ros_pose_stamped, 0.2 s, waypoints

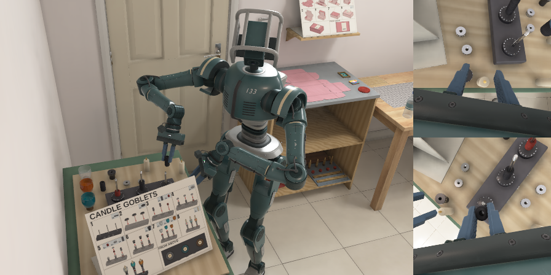R 452 -118 1034, 45 19 -87, 39 -92 1, 19. L 437 25 986, 46 -40 -79, -65 -76 1, 45. Base. Camera 1420 933 2115, -63 -54 -56, -67 75 3
right_pose: {position: {x: 0.4518, y: -0.1179, z: 1.0337}, orientation: {x: -0.948, y: -0.191, z: -0.249, w: 0.047}}
right_gripper: {position: 0.0195}
left_pose: {position: {x: 0.4374, y: 0.0249, z: 0.9865}, orientation: {x: 0.889, y: -0.325, z: 0.300, w: 0.116}}
left_gripper: {position: 0.0455}
base: {forward: 0.0000, left: 0.0000, turn_left: 0.000}

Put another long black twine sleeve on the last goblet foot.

right_pose: {position: {x: 0.4687, y: -0.1100, z: 1.0233}, orientation: {x: -0.948, y: -0.189, z: -0.253, w: 0.047}}
right_gripper: {position: 0.0107}
left_pose: {position: {x: 0.4375, y: 0.0250, z: 0.9865}, orientation: {x: 0.889, y: -0.325, z: 0.300, w: 0.116}}
base: {forward: 0.0002, left: 0.0003, turn_left: 0.000}
